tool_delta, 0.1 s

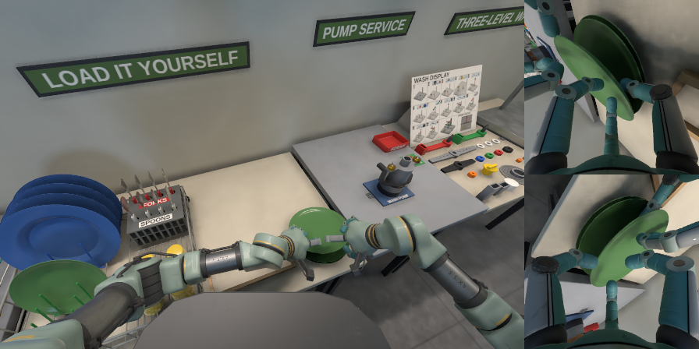R 235 632 333, -29 87 41, -50 -50 71, 43, tips 0 -30 132, 25 15 132, -25 15 133. L 145 660 342, 56 68 47, -33 70 -63, 28, tips 0 22 146, 19 -11 146, -18 -11 147. Base. Head 0 46. Camera 1474, 0 72 70, 100 0 0

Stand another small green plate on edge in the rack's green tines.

R500500500500500500498t500502499i500500500m500500500 L500501501500500500494t500496500i496502500m504503500 B500500500
